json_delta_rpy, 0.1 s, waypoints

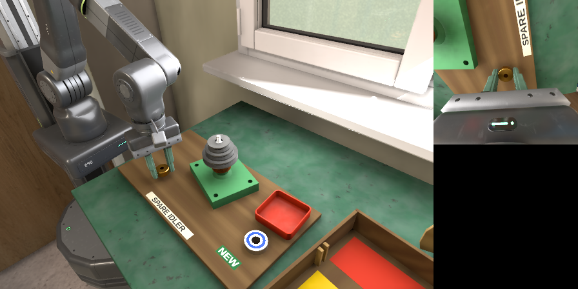R 524 -16 38, 0 0 -100, -33 -94 0, 32. Camera 983 -280 482, -57 56 -60, 75 66 -9

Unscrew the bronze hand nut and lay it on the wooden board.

{"arm": {"position": {"x": 0.0, "y": 0.0, "z": -7.5}, "rotation": {"roll": 0.2, "pitch": -0.1, "yaw": 0.9}, "grip": 0.00}}
